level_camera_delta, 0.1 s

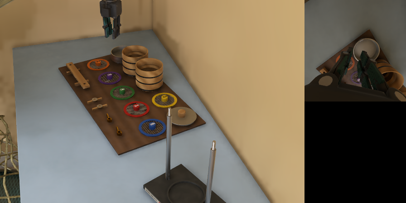R -177 810 1651, -1 100 0, 91 1 -41, 24. Base. Camera 942, 0 58 81, 100 0 0

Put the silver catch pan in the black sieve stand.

R500535504500500500500 B500500500
